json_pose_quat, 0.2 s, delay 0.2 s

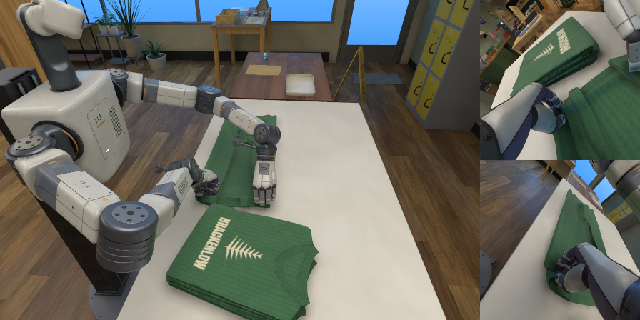R 386 -5 16, 1 2 -100, 27 96 2, 0, tips 15 45 121, 21 59 124, 4 59 123, -12 57 122, -28 58 109. L 587 -27 17, 0 -2 -100, 9 100 -2, 2, tips 16 -41 123, 20 -58 125, 4 -58 125, -13 -54 122, -28 -55 109. Base. Camera 577 -725 711, -6 80 -60, 100 5 -3
{"right": {"position": [0.386, -0.005, 0.016], "rotation": [0.001, 0.136, 0.991, 0.010], "gripper": 0.000, "thumb": [0.015, 0.045, 0.121], "index": [0.021, 0.059, 0.124], "middle": [0.004, 0.059, 0.123], "ring": [-0.012, 0.057, 0.122], "little": [-0.028, 0.058, 0.109]}, "left": {"position": [0.587, -0.027, 0.017], "rotation": [0.000, -0.046, -0.999, 0.009], "gripper": 0.002, "thumb": [0.016, -0.041, 0.123], "index": [0.020, -0.058, 0.125], "middle": [0.004, -0.058, 0.125], "ring": [-0.013, -0.054, 0.122], "little": [-0.028, -0.055, 0.109]}, "base": [0.000, 0.000, 0.000]}

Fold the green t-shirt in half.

{"right": {"position": [0.386, -0.008, 0.020], "rotation": [0.000, 0.136, 0.991, 0.006], "thumb": [0.017, 0.060, 0.114], "index": [0.020, 0.047, 0.120], "middle": [0.005, 0.056, 0.122]}, "left": {"position": [0.588, -0.028, 0.020], "rotation": [0.002, -0.046, -0.999, 0.006], "gripper": 0.000, "thumb": [0.017, -0.061, 0.114], "index": [0.020, -0.044, 0.120], "middle": [0.004, -0.052, 0.123], "ring": [-0.013, -0.052, 0.122], "little": [-0.028, -0.054, 0.109]}}
